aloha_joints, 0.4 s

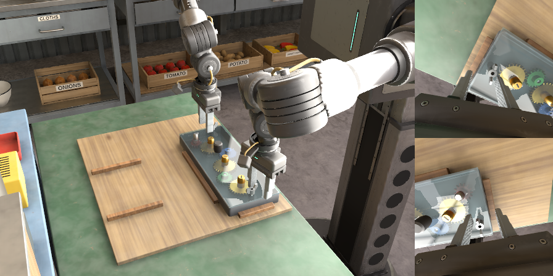R joints 91 26 -118 119 -65 -12 -5, 412 -192 68, -1 0 -100, 9 -100 0, 45. L joints 87 18 -114 124 -70 -16 34, 376 141 67, 0 0 -100, 35 -94 0, 46. Torso joints 740. Base. Camera 772 912 791, -26 -79 -56, -95 31 0
[1.526, 0.313, -1.997, 2.156, -1.222, -0.278, 0.594, 0.42, 1.582, 0.456, -2.062, 2.080, -1.135, -0.213, -0.091, 0.41, 0.740, 0.000, 0.000, 0.000]

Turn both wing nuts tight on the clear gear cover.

[1.522, 0.383, -2.013, 2.229, -1.226, -0.316, 0.592, 0.42, 1.586, 0.536, -2.073, 2.080, -1.126, -0.216, -0.173, 0.41, 0.740, 0.000, 0.000, 0.000]
